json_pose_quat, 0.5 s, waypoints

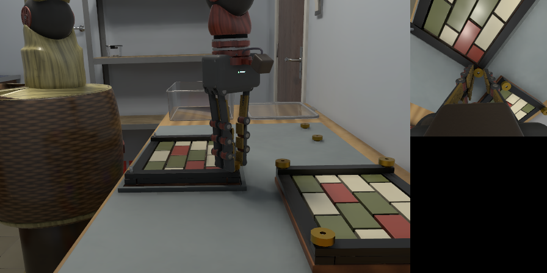R 362 -526 71, 1 0 -100, 95 32 0, 25. Camera 140 -1132 268, 26 93 -24, 96 -28 -3
{"arm": {"position": [0.362, -0.526, 0.071], "rotation": [0.004, 0.583, 0.813, 0.000], "gripper": 0.025}}

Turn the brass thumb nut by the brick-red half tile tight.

{"arm": {"position": [0.362, -0.526, 0.070], "rotation": [0.003, 0.661, 0.750, 0.000], "gripper": 0.013}}
